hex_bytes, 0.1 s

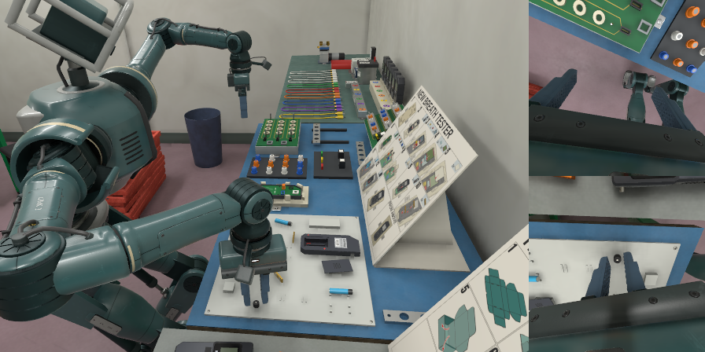R -40 535 508, 0 100 0, -99 0 -14, 21. L -86 421 1221, 0 100 0, 6 0 -100, 110. Base. Camera 567, -2 49 87, 100 5 0

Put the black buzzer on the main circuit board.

7F9803824800800800CF1800800800800800800000800800800
